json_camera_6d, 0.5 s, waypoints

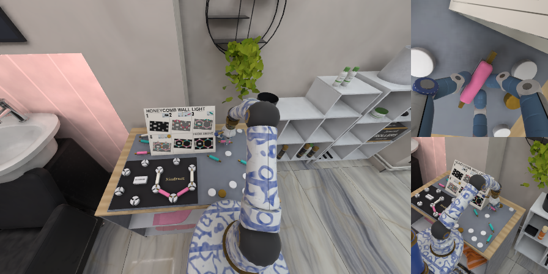R 135 24 930, -8 58 81, 8 -80 59, 19, tips 0 -21 146, 13 9 144, -14 9 145. Base. Head -4 47. Camera 748, 0 -68 -73
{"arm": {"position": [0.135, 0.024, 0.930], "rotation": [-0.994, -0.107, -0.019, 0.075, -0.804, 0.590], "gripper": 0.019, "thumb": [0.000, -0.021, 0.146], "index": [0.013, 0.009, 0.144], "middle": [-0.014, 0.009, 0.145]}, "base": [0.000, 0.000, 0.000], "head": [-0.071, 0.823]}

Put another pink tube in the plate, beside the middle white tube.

{"arm": {"position": [0.141, 0.049, 0.853], "rotation": [-0.941, -0.303, 0.150, 0.325, -0.691, 0.645], "gripper": 0.004, "thumb": [0.000, -0.015, 0.144], "index": [0.011, 0.004, 0.142], "middle": [-0.011, 0.006, 0.143]}, "base": [0.000, 0.000, 0.000], "head": [-0.073, 0.823]}
